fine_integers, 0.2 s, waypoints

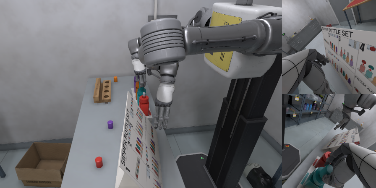R 437 -212 192, -4 1 -100, 0 100 1, 22, tips 15 29 134, 25 66 136, 7 68 135, -11 47 60. L 414 139 209, 0 0 -100, -35 -94 0, 104, tips 9 10 133, 25 -112 135, 6 -113 135, -11 -113 131. Base. Camera 594 745 696, -13 -85 -51, -99 15 1
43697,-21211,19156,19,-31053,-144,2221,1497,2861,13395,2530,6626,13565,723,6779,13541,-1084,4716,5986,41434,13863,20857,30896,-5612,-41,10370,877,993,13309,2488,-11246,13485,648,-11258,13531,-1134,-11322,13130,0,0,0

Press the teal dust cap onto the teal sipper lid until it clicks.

43629,-21209,17962,27,-31073,-141,758,1597,5962,12295,2254,4898,12939,642,5460,13004,-1083,4723,5987,41445,13871,20849,30882,-5610,-36,10370,877,986,13311,2493,-11248,13484,646,-11251,13532,-1141,-11321,13130,4,1,3
